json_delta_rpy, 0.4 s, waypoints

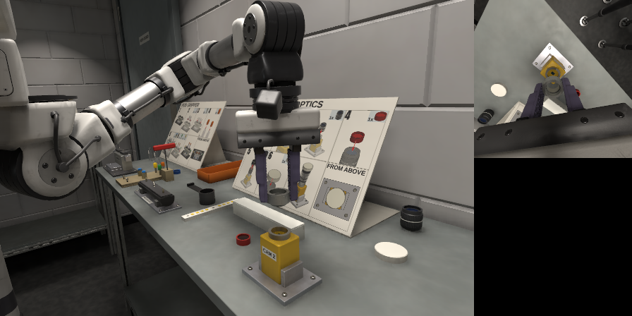R 519 -256 145, 1 0 -100, -83 56 -1, 33. Base. Camera 249 -555 289, 55 81 -22, 82 -57 -6

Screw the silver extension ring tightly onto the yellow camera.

{"arm": {"position": {"x": 0.9, "y": 0.6, "z": -16.6}, "rotation": {"roll": -0.1, "pitch": 0.0, "yaw": -0.1}, "grip": 0.00}}
